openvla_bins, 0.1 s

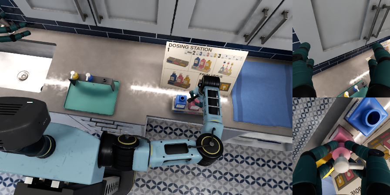R 271 11 1106, -1 32 95, -53 -80 27, 11, tips 19 -13 130, 19 14 130, -19 13 130, -19 -13 130. L -464 -269 724, 59 -65 47, 79 58 -20, 112, tips 19 66 131, 19 -66 131, -19 -66 131, -19 66 131. Base. Camera 1201, 0 -32 -95

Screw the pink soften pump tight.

128 128 128 128 124 117 29 128 126 128 128 131 129 128 131 128 128 125 128 128 128 128 128 128 128 255 128 128 128 128 128 128 128 128 128 128 128 128 128 128 128
